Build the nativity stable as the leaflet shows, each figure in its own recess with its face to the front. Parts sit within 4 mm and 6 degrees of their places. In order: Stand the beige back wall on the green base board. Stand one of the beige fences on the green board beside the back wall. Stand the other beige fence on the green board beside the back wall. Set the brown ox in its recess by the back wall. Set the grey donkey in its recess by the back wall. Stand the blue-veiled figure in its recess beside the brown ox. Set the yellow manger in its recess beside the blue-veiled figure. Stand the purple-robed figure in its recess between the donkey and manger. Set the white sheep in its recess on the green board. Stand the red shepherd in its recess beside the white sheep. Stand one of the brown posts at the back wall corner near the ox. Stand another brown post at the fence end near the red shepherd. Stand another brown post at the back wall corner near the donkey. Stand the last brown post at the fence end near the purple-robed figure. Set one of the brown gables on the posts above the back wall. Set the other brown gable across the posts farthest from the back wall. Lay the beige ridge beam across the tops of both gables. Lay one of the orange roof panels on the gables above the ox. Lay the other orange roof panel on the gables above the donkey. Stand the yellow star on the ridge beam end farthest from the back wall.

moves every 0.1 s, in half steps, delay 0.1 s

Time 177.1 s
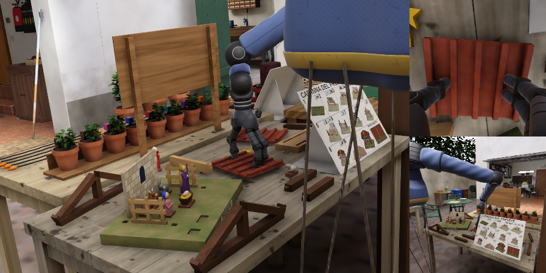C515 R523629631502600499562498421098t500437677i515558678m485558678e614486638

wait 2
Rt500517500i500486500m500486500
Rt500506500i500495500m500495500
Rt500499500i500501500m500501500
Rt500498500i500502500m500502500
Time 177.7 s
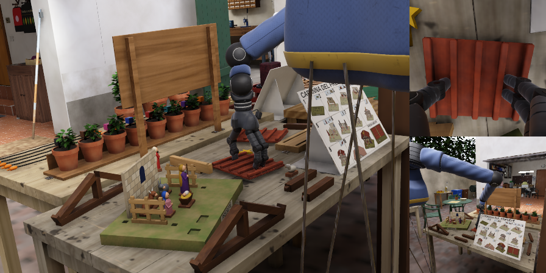C515 R523629631502600499562498422100t500436677i515558678m485559678e614487638

Rt500497500i500503500m500503500
Rt500496500i500504500m500504500
Rt500495500i500506500m500506500
Rt500498500
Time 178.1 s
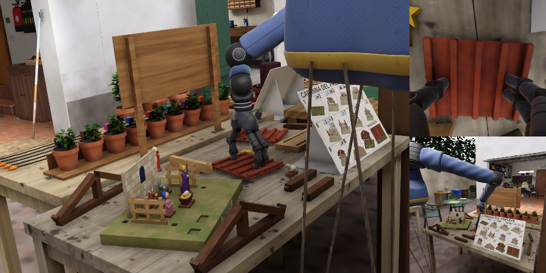C515 R523629631502600499562498422107t500432677i515562678m485563678e614487638

hold
Rt500501500
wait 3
R500482496t500505500i500495500m500496500
R502468496t500513500i500488500m500488500
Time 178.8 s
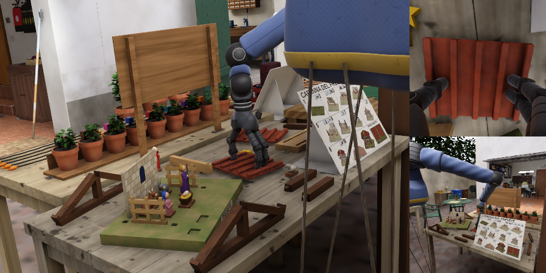C515 R523629631502600499562498422112t500432677i515566678m485566678e614487638

R511456489i500488500m500488500
R527454478502498498500t500508500i500488500m500488500
R540454467504494496500t500504500i500488500m500488500
R551454457506492494500t500504500i500488500m500488500
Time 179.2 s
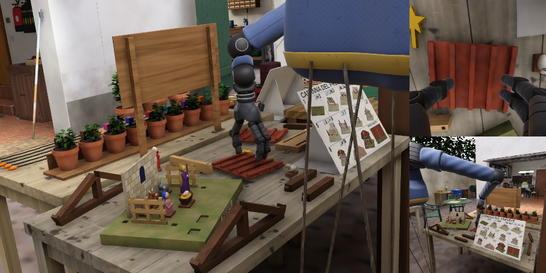C515 R527620628502600500563499422085t500444677i515552678m485552678e618483639

R557452452505492492500t500506500i500488500m500488500e526470506
R561448450505492490500t500511500i500488500m500488500
R559446450505492490500t500512500i500488500m500488500
R561450450505492488500t500512500i500488500m500488500
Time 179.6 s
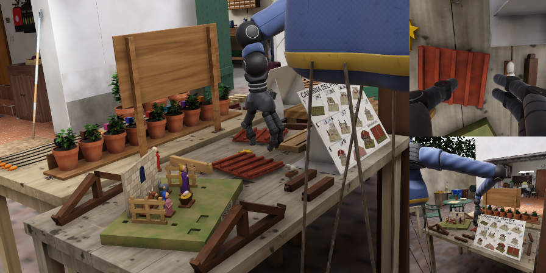C515 R541609618507600506568499427057t500455677i515535678m485536678e626475641

R555456454503492490500t500512500i500495500m500495500e500458506
R549466459503492490500t500512500i500495500m500495500e493452508
R542482465503494492500t500502500e496474504
R538504468502496494500t500506498i500491498m500491498
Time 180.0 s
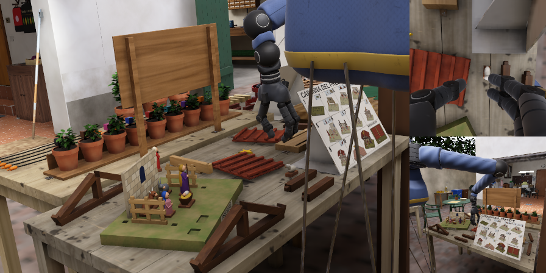C515 R550602610512599509572498430038t500468677i515528678m485529678e627469642

R529528476502498494500t500502500i500499500m500499500
R517544485t500510498i500496499m500496499
R507550492t500501501i500503501m500502501
R504548494t500503499i500498499m500497499
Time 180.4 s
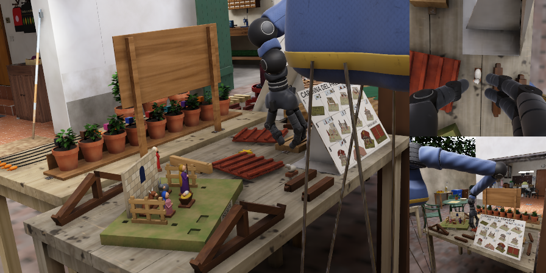C515 R556609606515598511572497431027t500474675i515524677m485524677e626472641

R500540498t500498501i500503501m500502501
R500530498i500502501
R502514498
hold
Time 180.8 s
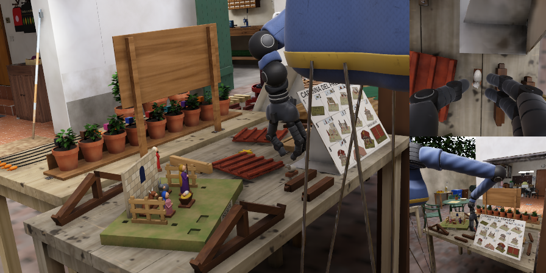C515 R556617606515598510572496431030t500473676i515526678m485525678e624477640

R500498496
hold
hold
R500496498
R504506500
